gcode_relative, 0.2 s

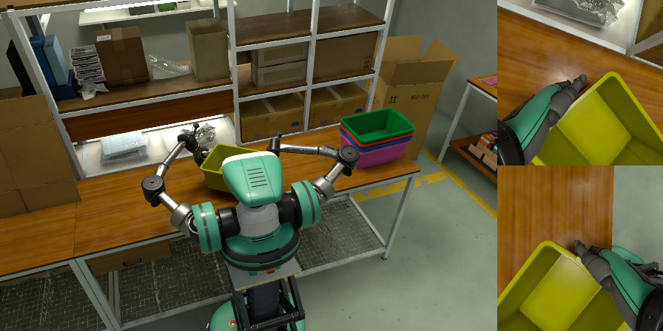R 448 -168 167, 56 49 -67, -25 -67 -70, 0, tips 65 95 80, 23 79 102, 5 83 108, -13 77 103, -31 66 88. L 601 58 165, -26 -79 -56, -62 -30 72, 0, tips 64 -96 80, 23 -78 102, 5 -83 108, -13 -76 103, -31 -66 89. Base. Camera -893 286 1401, 73 -20 -65, -29 -96 -3

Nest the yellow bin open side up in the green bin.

T1 G91 G1 X7.7 Y-9.7 Z34.8 A0.3 B-0.1 C3.7 S0.0
T1 M100 (thumb) -4.0 2.6 -0.6
T1 M100 (index) 0.0 -1.2 -0.4
T1 M100 (middle) 0.0 -1.3 -1.1
T1 M100 (little) 0.5 -1.0 -0.5
T2 G91 G1 X-6.0 Y-1.2 Z34.8 A0.1 B0.2 C3.6 S0.0
T2 M100 (index) 0.0 1.5 -1.2
T2 M100 (little) -0.1 0.9 -0.6
